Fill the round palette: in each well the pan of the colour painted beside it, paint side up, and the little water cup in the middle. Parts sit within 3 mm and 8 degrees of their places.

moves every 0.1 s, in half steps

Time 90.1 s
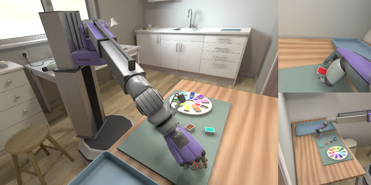C529 R538600323543588518538500408016t515523622i515572623m506536587r491531578l482532570e492552361

hold
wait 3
R501498504
hold
hold
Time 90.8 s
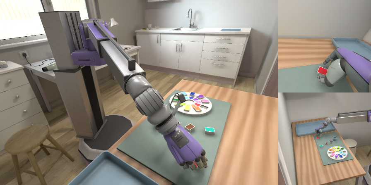C529 R538600324543588518538500408016t515523622i515572623m506536587r491531578l482532570e492553362

hold
R499508502
R500516500
R500520500
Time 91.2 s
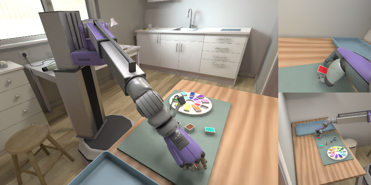C529 R538602324543588518538500408016t515523622i515572623m506536587r491531578l482532570e492554362

R498514499t500501500i500494500
R498508501t500505500i501491499
R499504502t500508500
Rt499510500
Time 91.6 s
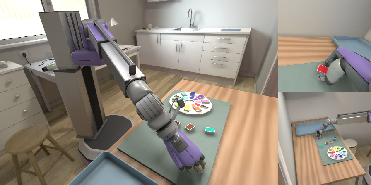C529 R538605323544588518538500408008t515527622i516564622m506536587r491531578l482532570e492556361

Rt500499500i500502500
Rt500502499i500499500r500500499
Rt501506497i501492498m500498496r500499496l501499497
R499496502t501512496i501489498
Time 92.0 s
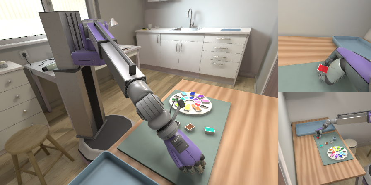C529 R538605324543588518538500408006t515529622i516564622m506536585r491531577l482532569e492557361

R499490502m500498496r500499496l502499496
R499482502m500498496r500499496l502500496
R499472504i501490498m500498496r500499496l502500496
R503458513500504500500t501511497i502489497m501499496r500499496l501499496
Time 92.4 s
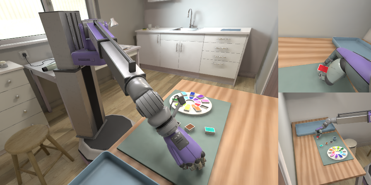C529 R538601324543588518538500408004t515530621i515564622m506533580r492530573l484531563e492554362

R507452520500508500500m501499496r500499496l500499496
R507464519500508500500i502489498m500499496r500499496l500499496
Ri501489498m500499496r500499496
Rm500499496r500499496l501500498
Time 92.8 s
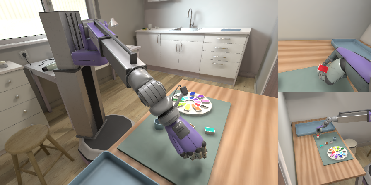C529 R540596326544588516534500406003t515530621i516564622m507532575r492529568l483530559e494548366

Rm500500496r500500496
hold
R502496509500502500500m500500497r500500497l500501499
R505494520500508500500
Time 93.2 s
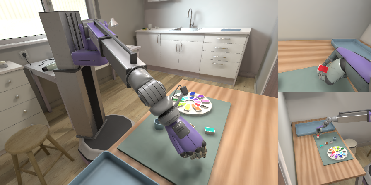C529 R540596327544588516534500406003t515529622i516563622m507532572r492529566l484530557e494548366

R514492539500518500500
R527494563498528499500r500500497
R534496582498536501500
R539496593498540501500
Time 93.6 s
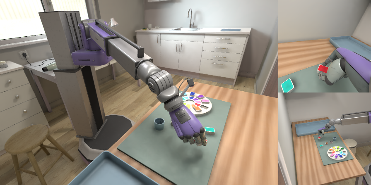C529 R545595340546589506514499401003t515529622i516563622m507532570r492528564l483531556e500548382

R539496593500542500500
R539498593500542500500
R539500593500544500500
R540500591498544499500
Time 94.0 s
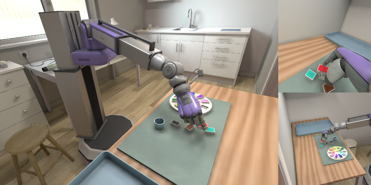C529 R552595355546588494489499401003t515529622i516563622m507532570r492528564l483531556e513547405

R540498591498542499500
R540498591498542499500
R540498591500544500500
R542498592500544500500
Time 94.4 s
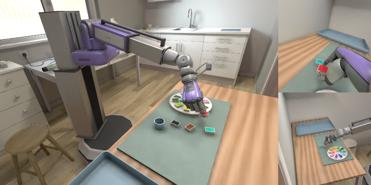C529 R560595373543588480461498408003t515529622i516563622m507532570r492528564l483531556e527548426

R542498592500542500500
R542500592500542500500
R540506585502540501500
R534514573502534501500
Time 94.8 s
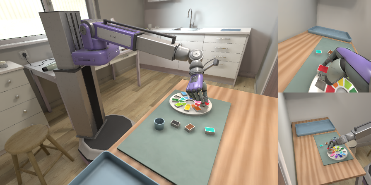C529 R569596393535588467434498425003t515529622i516563622m507532570r492528564l483531556e544548443

R523520554501526502500
R513520528501516502500
R504518509502506501500
R499514502
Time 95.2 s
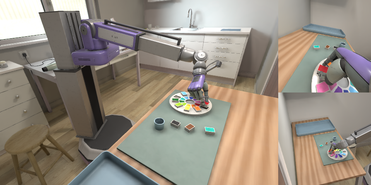C529 R572599398531588464427497431003t515529622i516563622m507532570r492528564l483531556e552552448

R498510501
R498508499
R498506499
R498506499
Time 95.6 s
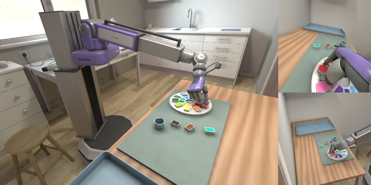C529 R572601398531588464427498431003t515529622i516563622m507532570r492528564l483531556e552553448

R498504499
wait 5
R498498499
hold
hold
R498498499t501506499i501495499r500500499
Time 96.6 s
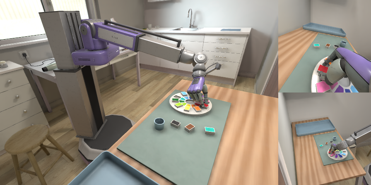C529 R571602398531588464427498431003t515529622i516563622m507532570r492528564l483531556e552554448

R498500499t500499500i500499500r500500499l500500499
Ri500501500r499500500l500500499
Rr499500500l500500501
Rt500499500i500501500r500500501l500500501
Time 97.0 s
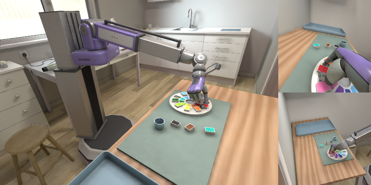C529 R571602398531588464427498431006t515527622i516565623m507532570r492528564l483531555e552554448

Rr501500500
Rt500495500i499505501m500500501l500500501
Rt500493500i499507501m500500506r500500503l500499505
R498498499m500502511r499502509l500500509
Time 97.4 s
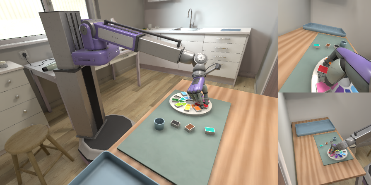C529 R571602398531588464427498431012t515524622i515569623m507532572r493528565l483531557e552554448

Rt500497500i500503500m500501508l500500506
Rr499501505l500502508
R498492499m499501503r500501503
R497482497m499501503r500501503l500501506
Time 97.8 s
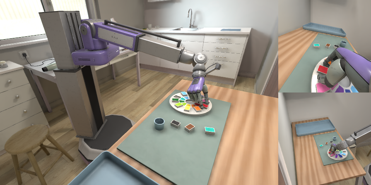C529 R571602398531588464427498431017t515521622i515572623m507533581r492530575l482532566e552554448

R494470484500494500500t500501500m500501503r500501503
R489462462500484500500t500502500m500501503
R482466437502474501500m500501503l500501502
R475478415502466501500
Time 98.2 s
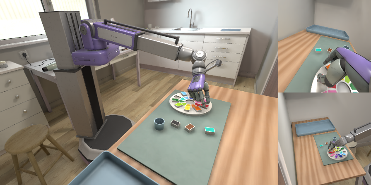C529 R570596391534588468434498425016t515522622i515572623m507534584r492531578l482532570e547549442

R472490402502460499500m500501502
R471498397502458499500m500502501
R471506399502458501500m500501501
R472518402502460501500
